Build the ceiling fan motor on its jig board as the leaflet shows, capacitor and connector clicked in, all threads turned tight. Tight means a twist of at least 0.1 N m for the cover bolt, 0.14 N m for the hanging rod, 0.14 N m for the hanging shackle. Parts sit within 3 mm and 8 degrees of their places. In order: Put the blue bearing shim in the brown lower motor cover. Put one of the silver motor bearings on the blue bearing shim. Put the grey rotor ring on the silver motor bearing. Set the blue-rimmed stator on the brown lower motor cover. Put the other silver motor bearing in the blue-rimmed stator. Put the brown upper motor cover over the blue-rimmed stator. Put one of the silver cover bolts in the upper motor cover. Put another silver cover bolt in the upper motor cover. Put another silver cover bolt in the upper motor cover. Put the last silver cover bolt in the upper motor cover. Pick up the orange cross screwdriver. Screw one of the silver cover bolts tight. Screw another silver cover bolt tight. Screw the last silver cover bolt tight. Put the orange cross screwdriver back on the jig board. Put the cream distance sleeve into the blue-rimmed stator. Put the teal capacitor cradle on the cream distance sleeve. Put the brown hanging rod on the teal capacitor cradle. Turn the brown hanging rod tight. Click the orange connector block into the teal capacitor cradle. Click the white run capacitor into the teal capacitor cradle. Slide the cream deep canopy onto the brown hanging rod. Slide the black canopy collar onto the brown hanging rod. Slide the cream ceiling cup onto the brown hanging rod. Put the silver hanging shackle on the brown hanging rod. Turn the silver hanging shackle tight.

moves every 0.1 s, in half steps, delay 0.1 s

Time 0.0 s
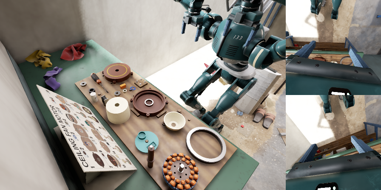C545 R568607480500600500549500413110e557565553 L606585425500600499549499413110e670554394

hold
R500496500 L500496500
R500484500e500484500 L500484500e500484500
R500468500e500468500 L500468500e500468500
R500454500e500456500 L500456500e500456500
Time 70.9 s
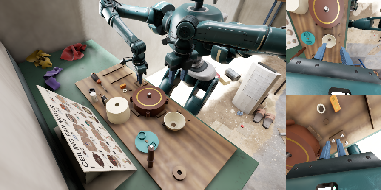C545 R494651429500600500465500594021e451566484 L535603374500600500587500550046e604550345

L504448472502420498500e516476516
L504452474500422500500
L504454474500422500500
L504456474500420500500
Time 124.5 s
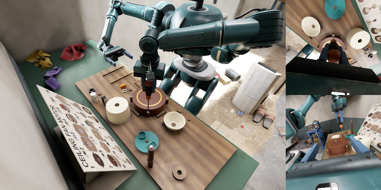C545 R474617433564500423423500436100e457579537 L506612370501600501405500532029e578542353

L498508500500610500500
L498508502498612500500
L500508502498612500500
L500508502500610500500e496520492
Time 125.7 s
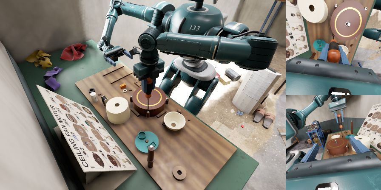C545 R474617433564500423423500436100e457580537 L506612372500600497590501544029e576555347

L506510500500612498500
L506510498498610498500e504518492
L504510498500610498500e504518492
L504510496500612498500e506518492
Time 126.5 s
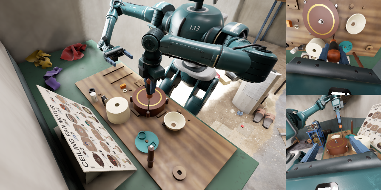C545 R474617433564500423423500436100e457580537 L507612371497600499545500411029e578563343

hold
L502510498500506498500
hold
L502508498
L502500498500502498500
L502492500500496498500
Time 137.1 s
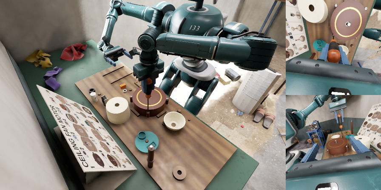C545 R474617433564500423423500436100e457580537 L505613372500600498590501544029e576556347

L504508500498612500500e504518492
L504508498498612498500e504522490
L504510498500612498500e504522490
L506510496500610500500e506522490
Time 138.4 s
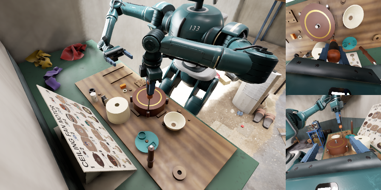C545 R474617433564500423423500436100e457580537 L507613371497600500526501403029e579564343

L502490498500496498500
L502488500500458498500
L500492502500418498500
L496500504500396500500e496480508
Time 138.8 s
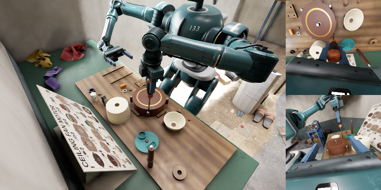C545 R474617433564500423423500436100e457580537 L507611371498600499544500410029e579563343

L496500502502390500500
L498500502502390500500
L496500502502390500500e496480508
L496500500500390500500
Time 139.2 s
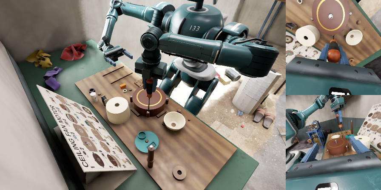C545 R474617433564500423423500436100e457580537 L506612372499600498595500468029e578559345

L496500500500390500500
L496500500502390500500e496482510
L496500498502390500500
L498500498500390500500
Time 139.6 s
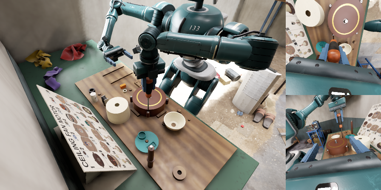C545 R474617433564500423423500436100e457580537 L506612371501600498589500545029e577555347

L498500498500390500500e498480510
L498500498502390500500
L500500496502388500500
L500500496500390500500e502478512
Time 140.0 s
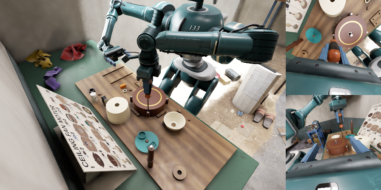C545 R474617433564500423423500436100e457580537 L505612371502600499531500595029e576551349

L500500496500398500500
L500506498500438500500
L500512500500486500500
L500512502500538500500
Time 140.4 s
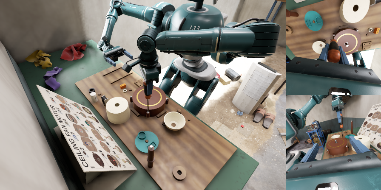C545 R474617433564500423423500436100e457580537 L505612370502600500474500597029e577548350

L500508502498574500500
L500508502498592500500
L502508500500596500500e498516492
L502508500500598500500
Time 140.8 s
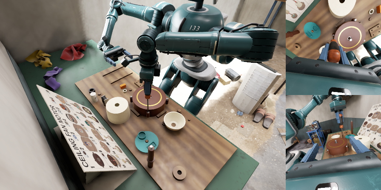C545 R474617433564500423423500436100e457580537 L505613371502600499524501597029e576551349

L502508502498598500500
L502508502498596500500
L502508500498596498500
L504508500498596500500e502516492
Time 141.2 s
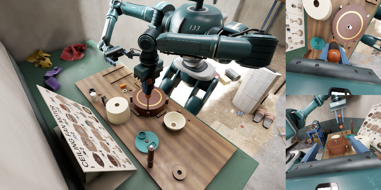C545 R474617433564500423423500436100e457580537 L505613372501600498581501559029e576554347

L504508500500592500500e504514492
L504508498500572500500e502512494
L502508498500552498500
L502508500498540498500
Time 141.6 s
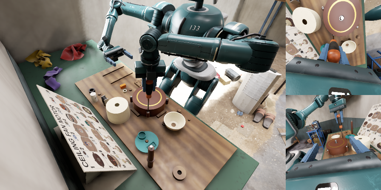C545 R474617433564500423423500436100e457580537 L506613372499600498600501507029e577557346

L502508500498538498500
L502508498500536500500
L502508498500536500500
L502508498500538498500
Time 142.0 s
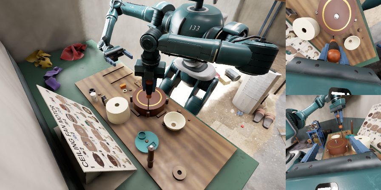C545 R474617433564500423423500436100e457580537 L506613372499600498598501481029e577558345

L502508498500538498500
L502508498500538498500
L502508498500538500500
L502508500498530500500
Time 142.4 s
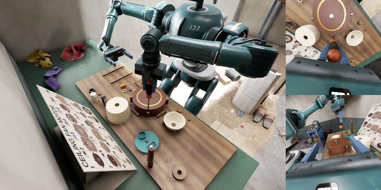C545 R474617433564500423423500436100e457580537 L506613372498600499590501457029e578560345

L502508500498520500500
L500500498500498500500
hold
hold
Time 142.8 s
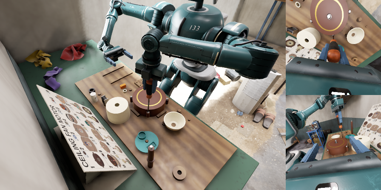C545 R474617433564500423423500436100e457580537 L506613371498600499587501451029e578561344

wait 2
L500496500
L500492500
L500492500
L500496500500498500500
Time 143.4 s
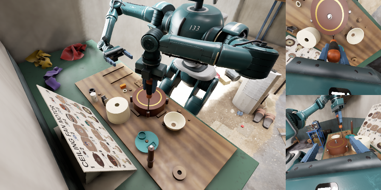C545 R474617433564500423423500436100e457580537 L506612371498600499587501451029e578560344

hold
hold
L500482500
L500466502500498500500
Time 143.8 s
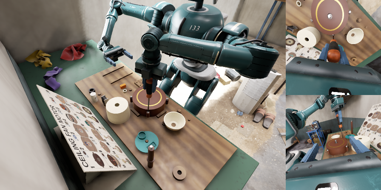C545 R474617433564500423423500436100e457580537 L506612371498600499588501452029e578560344

L498460504500488500500
L500466508500472500500
L502472522502444500500
L504478540502418500500e494466518
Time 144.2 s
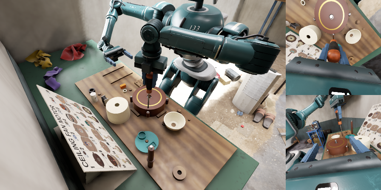C545 R474617433564500423423500436100e457580537 L506605372498600498592501461029e578557346

L504484556502402498500e490458524
L504488562502400500500e486460526
L504490566502398500500e486462526
L505494570504396500500e484460530
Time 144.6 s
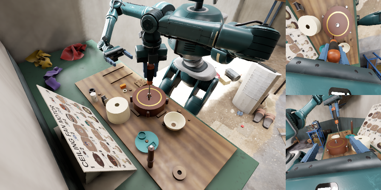C545 R474617433564500423423500436100e457580537 L507601382499600498597501524029e576549350

L505496572504396500500e484458536
L507498572502398500500e486456538
L507500572502398500500e484456542
L505504570502398500500e486456546
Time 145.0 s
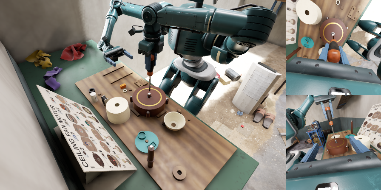C545 R474617433564500423423500436100e457580537 L509600397500600499556501583029e573541357

L505508568502396500500e486456550
L504512566502398500500e488458554
L504518560502400500500e488460554
L504524552502406500500e488464554
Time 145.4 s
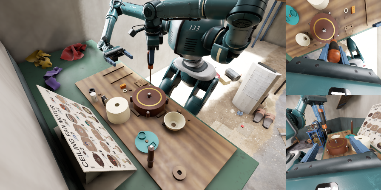C545 R474617433564500423423500436100e457580537 L510602411500600499485501599029e570531368

L502528532502426502500
L500530516502448502500
L500520506500474500500
hold
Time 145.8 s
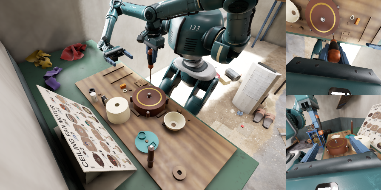C545 R474617433564500423423500436100e457579537 L511608418500600500436500577029e568526376

L500500500500498500500
hold
hold
L500502498500512500500
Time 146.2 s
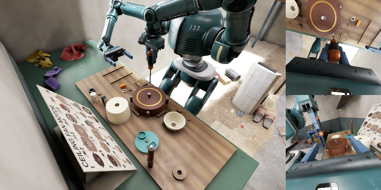C545 R474617433564500423423500436100e457579537 L511609419500600500432500574029e567526377

L500504494500522498500
L502504492500526498500
L500504494500526500500
L500508498500516500500
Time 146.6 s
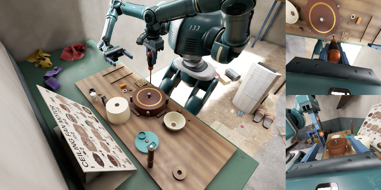C545 R474617433564500423423500436100e457579537 L511610418501600500442500582029e567528375

L500512500500506500500
L500514500
L500514500498508500500
L500510500498546500500
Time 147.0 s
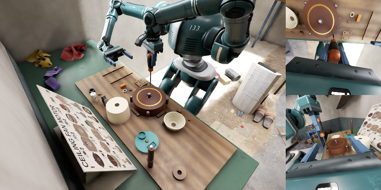C545 R474617433564500423423500436100e457579537 L511612417500600500448500586029e566529374

L500508498498586500500
L500508498500608500500e488538466
L502508498500614500500e488538468
L502510498498614500500
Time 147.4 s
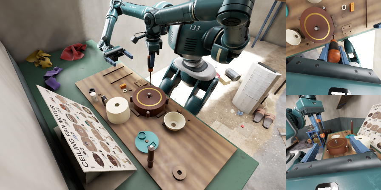C545 R474617433564500423423500436100e457580537 L510612417500600499497501600029e564534369

L502510498498614500500
L500510496498612498500
L500510496498616498500e486540478
L500510498498616500500e488536482
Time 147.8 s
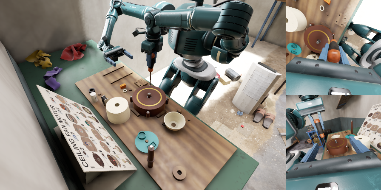C545 R474617433564500423423500436100e457579537 L510612418499600500570501571029e561542363

L502510498498614500500
L502510498498614500500
L500510496498614500500
L500510496498614500500e488536488
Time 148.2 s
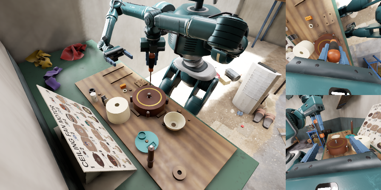C545 R474617433564500423423500436100e457580537 L510612418499600500600501498029e559549359

L500512498498614500500e490532490
L500512498498614500500e488532492
L500512498498616500500e488534492
L500512498498614500500
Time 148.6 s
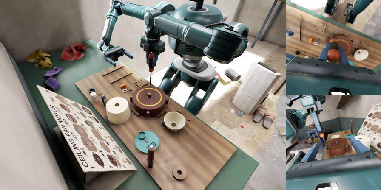C545 R474617433564500423423500436100e457580537 L510612418499600501567501425029e557555357

L502512498498614500500
L502512498498616500500
L502512498498608500500e490528496
L500512498498570498500
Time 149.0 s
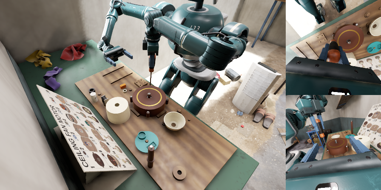C545 R474617433564500423423500436100e457580537 L510612418499600501491501400029e555562355

hold
hold
hold
L502502498500502498500
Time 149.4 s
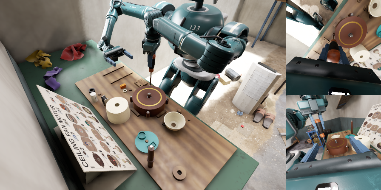C545 R474617433564500423423500436100e457579537 L510612418499600501462501408029e555564355

L502492498500496498500
L502490500500458498500
L502492500500416498500
L500498500500396500500e510468506
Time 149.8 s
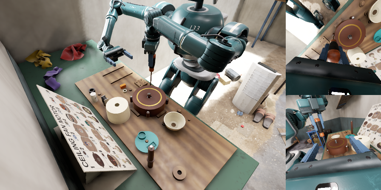C545 R474617433564500423423500436100e457580537 L511611417500600501480501402029e555562356

L498498500500392500500
L500500500500390500500
L500500500502392500500e510470508
L500500500502390500500
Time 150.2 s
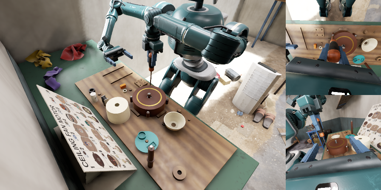C545 R474617433564500423423500436100e457579537 L511611417499600500555500417029e557556357

L500498500502392500500
L500500500502390500500e510470512
L500500500502390500500
L500500500502392500500e510464518
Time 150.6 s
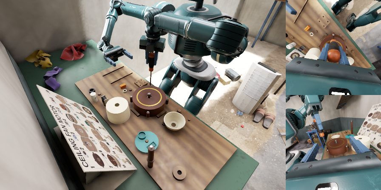C545 R474617433564500423423500436100e457579537 L511611417499600500598501481029e559550359

L500498500502392498500
L500498500500390498500
L500500500500390500500e510464524
L500500502500390500500
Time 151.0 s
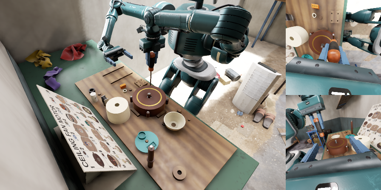C545 R474617433564500423423500436100e457579537 L511611417500600499583500556029e561543362

L500500502502392500500
L498498500502390500500e512462528
L500498500502390500500
L500498500502390500500
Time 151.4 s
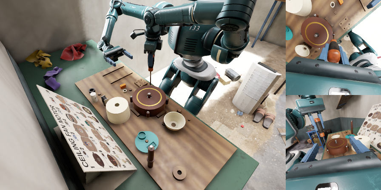C545 R474617433564500423423500436100e457580537 L510611417500600499519501598029e564536367

L500500500500390498500e512464538
L500500500500392498500
L500500502502392500500
L500500502502390500500
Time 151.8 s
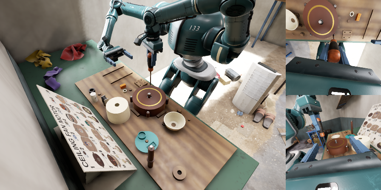C545 R474617433564500423423500436100e457580537 L511611417501600500443501582029e566528375

L500500500502400500500e510466548
L500506500500438500500
L500512500500486500500
L500512500500544500500
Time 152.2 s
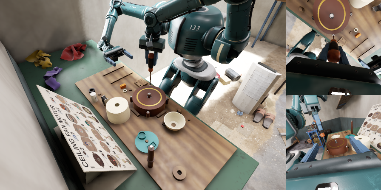C545 R474617433564500423423500436100e457579537 L511612417500600500408500538029e568522383

L500506500500586500500
L500506498498606500500
L500506498498610500500
L500506498500612500500
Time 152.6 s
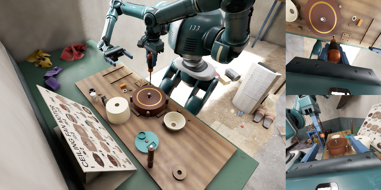C545 R474617433564500423423500436100e457579537 L511612418500600499444501583029e566526377

L502506498500610500500
L502506498498610500500e488538466
L500506498498610500500
L500506498498612498500
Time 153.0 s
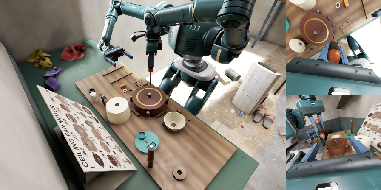C545 R474617433564500423423500436100e457580537 L511612418499600499519501598029e564534369

L500508496498612498500e486538474
L502508496498612500500e490536476
L502508496498612500500e490538476
L500508498498610500500e486538480
